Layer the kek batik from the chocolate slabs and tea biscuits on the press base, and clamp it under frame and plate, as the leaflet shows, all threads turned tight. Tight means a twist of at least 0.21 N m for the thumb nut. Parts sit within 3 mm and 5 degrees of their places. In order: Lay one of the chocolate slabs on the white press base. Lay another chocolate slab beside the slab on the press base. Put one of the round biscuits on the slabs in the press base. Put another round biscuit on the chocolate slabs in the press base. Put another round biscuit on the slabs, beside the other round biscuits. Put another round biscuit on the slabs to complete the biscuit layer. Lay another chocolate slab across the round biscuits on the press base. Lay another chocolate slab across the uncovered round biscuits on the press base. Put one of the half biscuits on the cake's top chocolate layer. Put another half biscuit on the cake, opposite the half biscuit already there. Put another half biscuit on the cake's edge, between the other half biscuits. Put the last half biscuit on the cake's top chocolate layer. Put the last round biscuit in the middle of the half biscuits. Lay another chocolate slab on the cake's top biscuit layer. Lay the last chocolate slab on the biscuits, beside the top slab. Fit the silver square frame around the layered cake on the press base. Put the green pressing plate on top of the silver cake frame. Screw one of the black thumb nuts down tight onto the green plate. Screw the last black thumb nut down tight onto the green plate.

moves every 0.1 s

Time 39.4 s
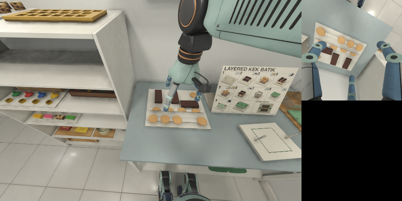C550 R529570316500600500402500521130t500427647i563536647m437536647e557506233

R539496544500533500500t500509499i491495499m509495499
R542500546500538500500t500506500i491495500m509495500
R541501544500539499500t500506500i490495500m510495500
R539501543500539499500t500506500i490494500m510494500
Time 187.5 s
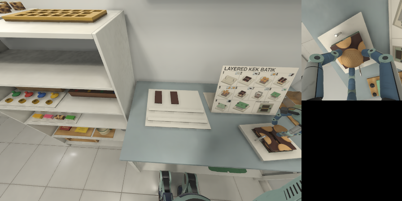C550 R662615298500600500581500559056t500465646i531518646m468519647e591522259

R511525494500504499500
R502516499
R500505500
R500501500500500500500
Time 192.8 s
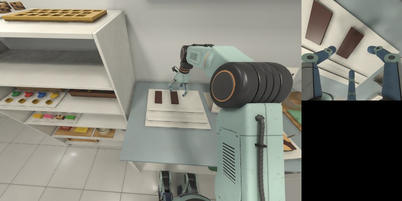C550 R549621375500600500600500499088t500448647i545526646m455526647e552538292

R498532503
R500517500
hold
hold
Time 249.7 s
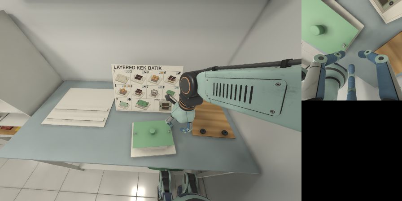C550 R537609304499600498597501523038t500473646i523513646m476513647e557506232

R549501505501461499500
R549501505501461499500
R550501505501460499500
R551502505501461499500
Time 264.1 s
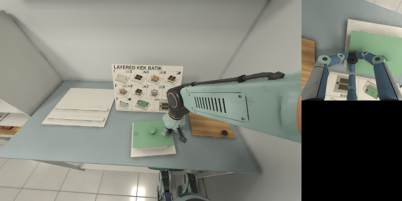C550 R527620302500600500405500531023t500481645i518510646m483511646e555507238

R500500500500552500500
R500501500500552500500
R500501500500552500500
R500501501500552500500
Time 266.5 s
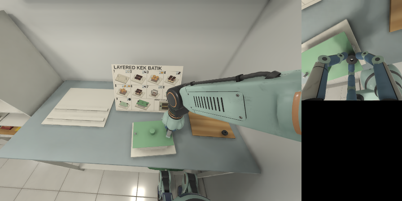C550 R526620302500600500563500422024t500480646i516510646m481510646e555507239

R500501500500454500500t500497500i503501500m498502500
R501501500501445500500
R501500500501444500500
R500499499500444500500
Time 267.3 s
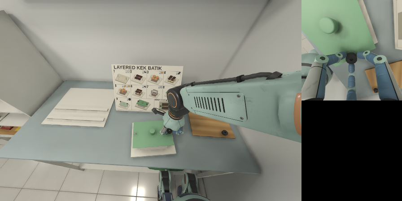C550 R526620302500600500576500565031t500476646i520512646m479511646e555507238

R500500500500445500500t500499500
R500500500500444500500
R500500500500444500500t500499501i501500501
R500500500500445500500
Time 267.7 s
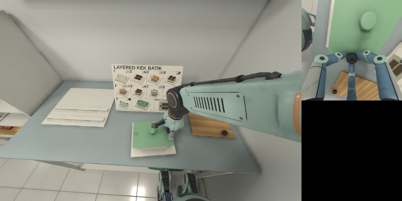C550 R526621302500600500513500599033t500476646i521512646m478512646e555507239

R500500500500445501500
R500500500500445501500
R500500500500445500500
R500500500501445500500
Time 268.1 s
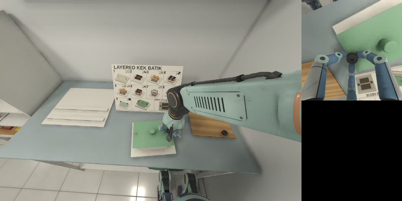C550 R526620302500600500436500577034t500475647i522512647m478512646e555507239

R500500500501445500500
R500500500500444500500
R500500500500444500500
R500500500500445500500
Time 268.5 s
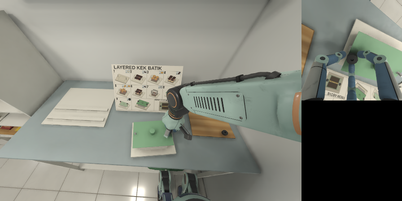C550 R526620302500600500400500504034t500475647i522512647m478512646e555507239

R500500500500445500500
R500500500500445500500
R500500500500444500500
R500500500501445500500
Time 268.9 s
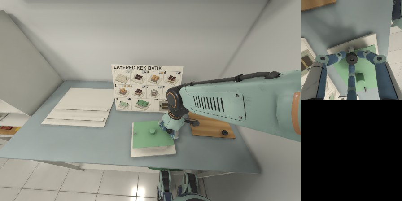C550 R526620302500600500437500422034t500475647i522512647m478512646e555507239

R500500500501445501500
R500500500500444501500
R500500500500448500500
R500500500500468500500
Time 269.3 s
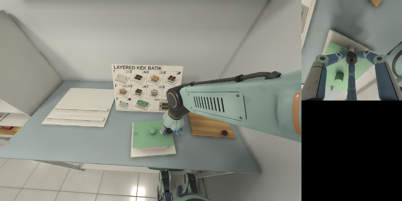C550 R526621302500600500512500401034t500475647i522512647m478512646e555507239

R500500500500488500500
hold
hold
R500500500500501500500t500506500i495497500m504498501
R500500500500503500500
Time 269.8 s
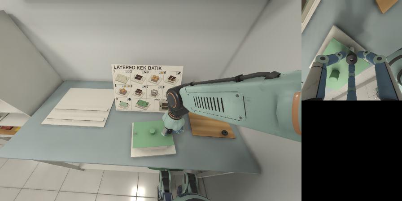C550 R526621302500600500523500403033t500475647i521512647m478512646e555507239

R500500500500510500500t500506500i495497500m505498500
R500500500500519500500t500501499i495497499m501499499
R501500500500535500500t500504498i496498498m505497498
R501500499500550500500t500508497i491496496m509494496
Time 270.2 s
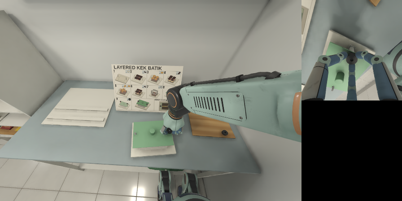C550 R526620302500600500492500400026t500479647i517509647m481512647e555507239

R500500499500557499500t500509496i490496495m511492495
R500500500499558499500t500510496i489495494m511491494
R500500500500559500500t500510496i488495494m512491494
R500500500500559500500t500510496i487495494m512490494
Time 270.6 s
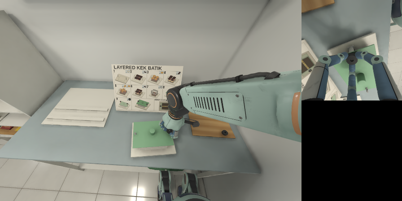C550 R526621302500600500420500441023t500481647i517508646m482512647e555507238

R500500500500559500500
R500500501499559500500
R500500501500559500500i486495494
R500500501500559500500
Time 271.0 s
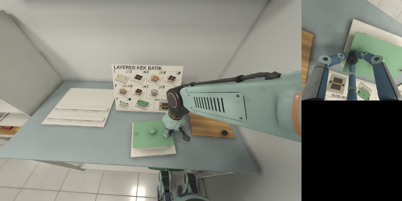C550 R526621302500600500403500524023t500481646i517508647m483512647e555507239

R500500501500559500500
R500500501499559500500i485496493m511489493
R501500501499558500500
R501500501500558500500
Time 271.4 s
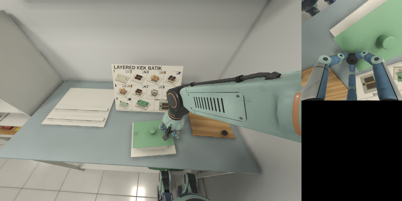C550 R526621302500600500457500590023t500481647i517508647m483511646e555507239

R501500501500559499500m510489494
R501500501500560499500
R501500501500559500500
R502500500500559500500
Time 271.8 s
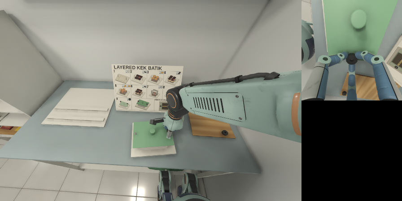C550 R526621302500600500532500595023t500480647i517508646m483510646e555507239

R502500500500558500500
R502500500500558500500
R502500500500559500500
R502500499499559499500
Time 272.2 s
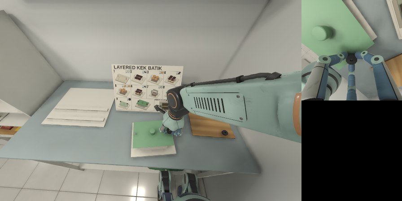C550 R526621302499600501593500536023t500480647i517508646m482510646e555507238

R501500499499559499500
R501500499500558499500
R501500499500558500500
R501500499500554500500t500512495i487497494m510490494
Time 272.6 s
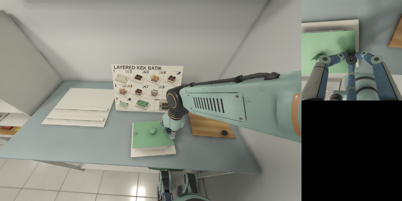C550 R526621302500600500587500451023t500480647i516508646m482510647e555507239

R501500499500534500500
R500500499500513499500
hold
R500500499499500500500
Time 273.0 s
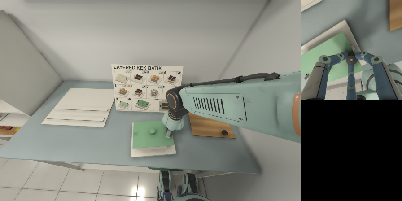C550 R526621302500600501560500420023t500480647i516509646m481509647e555507239

hold
hold
R500500499500496500500t500509496i491497496m509493496
R500500499500490500500t500503499i497499499m503498499
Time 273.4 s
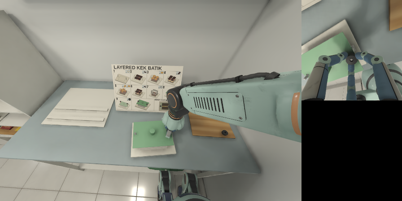C550 R526621302500600500560500420023t500480647i516509646m481509647e555507239

R500500499500473500500t500499500i501500500m499501500
R500500499500455500500t500497500i503501500m498502500
R500500499500445500500t500496500i504502500m497503500
R500500500500444500500
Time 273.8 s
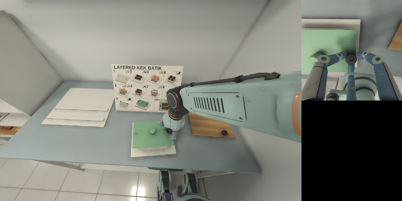C550 R526621302500600500594500467030t500476647i519511646m478511647e555507239

R500500500500444500500m499501500
R500500500500444500500i501501500
R500500500500444501500i501501500
R500500500500445501500m501500499
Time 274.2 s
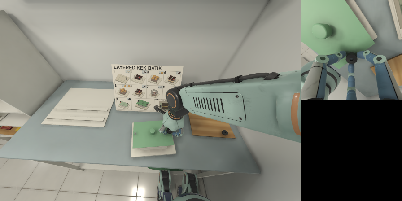C550 R526621302500600500588500548034t500475647i520512646m477512647e555507239

R500500500501445500500i501500500
R500500500501444500500i501500500m501501500
R500500500500445500500
R500500501499444500500
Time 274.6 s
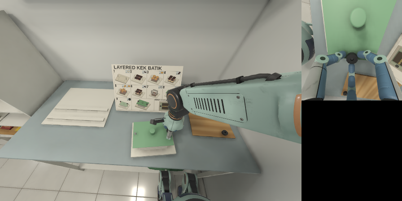C550 R526621302500600501534499594034t500475647i521512647m478512647e555507238

R500500501500444500500t500500499
R500500500500445501500
R500500499500445500500
R500500500500444500500
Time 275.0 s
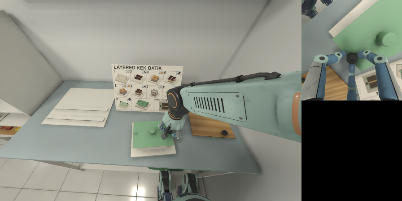C550 R526621302500600500453500589034t500475646i522512647m478513647e555507239

R500500500500445500500
R500500500500445500500
R500500500500444500500
R500500500500444500500
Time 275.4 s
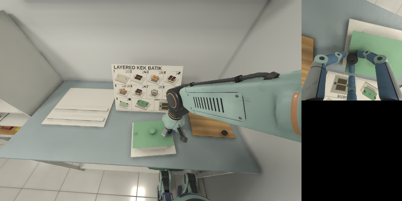C550 R526621302500600500403500525034t500475646i522512647m478513647e555507239

R500500500500445501500
R500500500500444501500
R500500500501444500500
R500500500501444500500
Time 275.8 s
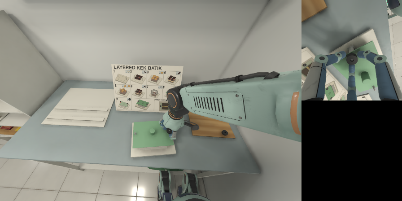C550 R526621302500600500422500437034t500475646i522512647m478513647e555507239

R500500500500445500500
R500500500500445500500
R500500500500444500500
R500500500500448500500
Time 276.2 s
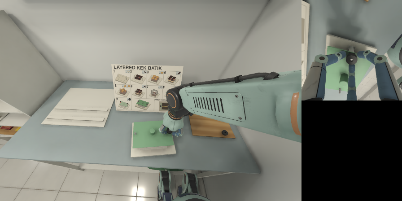C550 R526621302500600500494500400034t500475646i522512647m478513647e555507239

R500500500500468501500
R500500500500489501500
R500500500500498500500
R500500500
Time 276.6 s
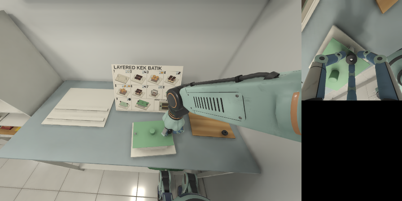C550 R526621302500600500523500403034t500475646i522512647m478513647e554507239

Rt500504500i496498500m505497500
R500500500501502500500
R500500500501504500500t500504500i496498500m505497500
R500500500500509500500t500504500i496498500m500500499
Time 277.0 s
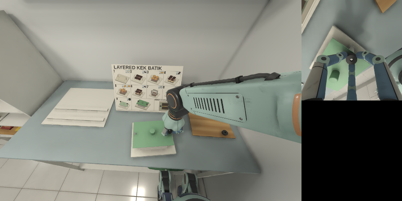C550 R526621302500600500520500402027t500478646i518510647m481511647e555507239

R500500500499518500500t500499500i496498500
R501500500500535500500t500501500i499499500m503497499
R501500500500550500500t500505498i494497497m509494497
R500500500500557500500t500509497i490496495m513491495
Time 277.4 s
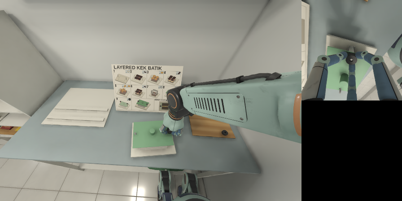C550 R526621302500600500483500402026t500478647i517509647m481512647e555507238

R500500501499559500500t500510496i488495494m514490493
R500500501499559500500i488495494m513489493
R500500501500559499500
R500500500500559499500i487496493m512488493
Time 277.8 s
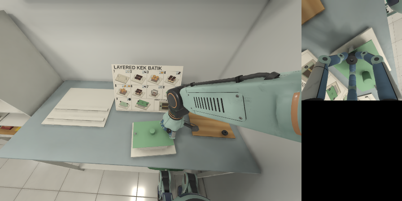C550 R526621302500600500413500450023t500481646i517508646m483512647e555507239

R500500501500559500500
R501500501500559500500
R501500501500559500500
R501500501499558500500
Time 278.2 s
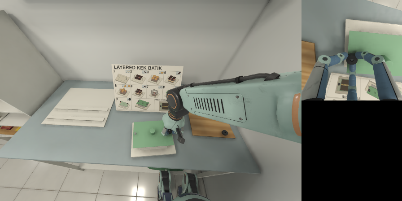C550 R526621302500600500411500546023t500481646i517508646m484512647e555507239

R501499501499558500500i486497494m511487493
R501500501500559500500
R501500501500559500500
R502499501500558500500
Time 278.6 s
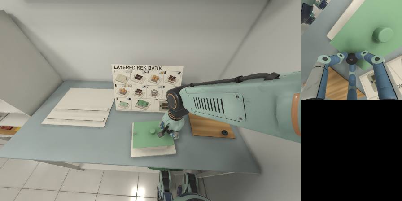C550 R526621302500600500467500594023t500481646i517509646m484512647e555507239

R502500500499559500500
R502500500499560500500i485498494m510488494
R502500500500559499500
R501500499500558499500
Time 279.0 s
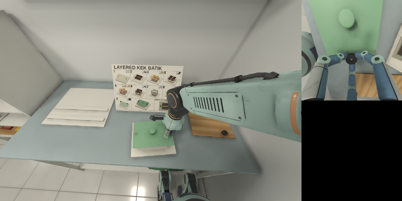C550 R526621302500600500561500579023t500480646i517508646m483511647e555507239

R502500499500559500500
R502500499500559500500
R501500499499559500500
R501500499499559500500
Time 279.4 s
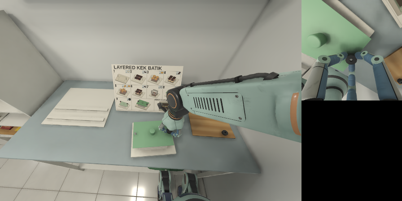C550 R526621302500600500599500515023t500480646i516508646m483510647e555507239

R501500499500558499500
R500500498500558499500i487499495
R500500499500555500500
R500500499500535500500
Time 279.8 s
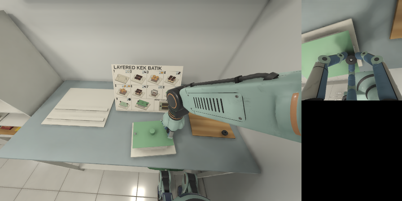C550 R526621302500600500575500434023t500480646i516509646m482510647e555507239

hold
R499500499500502500500
hold
hold
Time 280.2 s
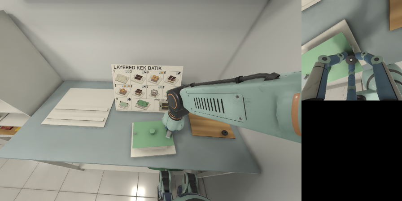C550 R526621302500600500560501420023t500480646i516509646m482510647e554507239

R500500500500500500500
hold
hold
hold
R499500499500497500500t500509496i490498496m510491495
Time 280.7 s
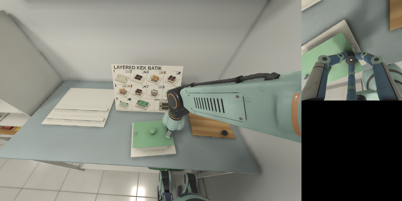C550 R526621302500600500559501420023t500480646i515509646m482510647e555507239

R499500499500490500500t500504498i496499498m504496498
R499500499500472499500t500499500i501500500m499500500
R499500499500455500500t500497500i502501500m498501500
R500500499500446500500t500496500i503502500m497502500
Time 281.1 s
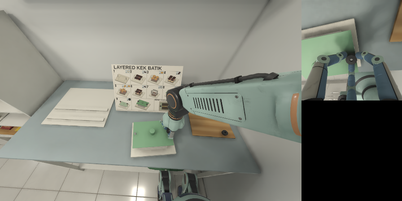C550 R526621302500600500586500448027t500477647i517510646m480510647e555507239

R500500500500444500500
R500500501500444500500t500499500
R500500501500444501500
R500500500500445501500i501501500m499501500
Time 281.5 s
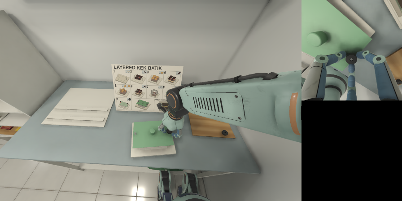C550 R526621302500600500598500518032t500475646i519511646m478512647e554507239

R500500500500444500500i502501500
R500500500501445500500m500500499
R500500500500445500500
R500500500500444500500
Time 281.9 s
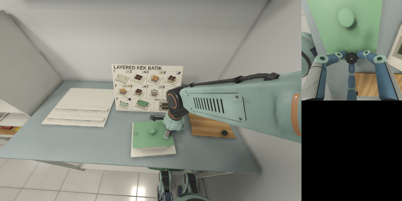C550 R526621302500600500544500590033t500475646i521512646m478512647e555507239

R500500500500444501500
R500500500500445501500
R500500500500444500500
R500500500500444500500
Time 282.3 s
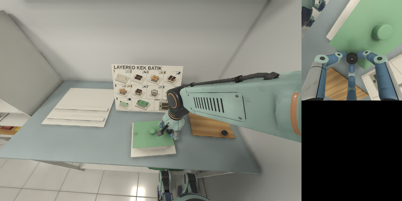C550 R526621302500600500463500593033t500475646i521512646m478512646e554507239

R500500500500444500500
R500500500500445500500
R500500500500445500500
R500500500501445500500
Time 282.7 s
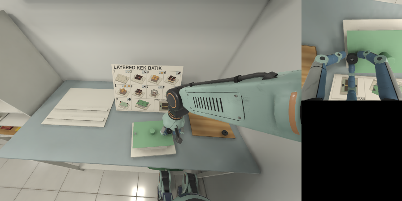C550 R526621302500600500406500535033t500475646i521512646m478512646e554507239

R500500500501445501500
R500500500500445500500
R500500500500445500500
R500500500500444500500
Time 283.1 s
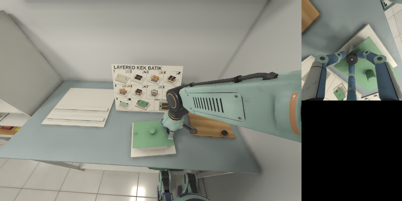C550 R526621302500600500411500455033t500475646i521512646m478512646e554507239

R500500500500444500500
R500500500500445500500
R500500500500445500500
R500500500501445501500
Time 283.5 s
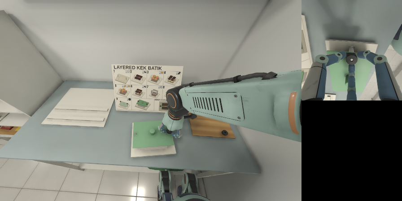C550 R526621302500600500464500407033t500475646i521512646m478512646e554507239

R500500500501449501500
R501500500500468500500
R500500500500488500500
hold
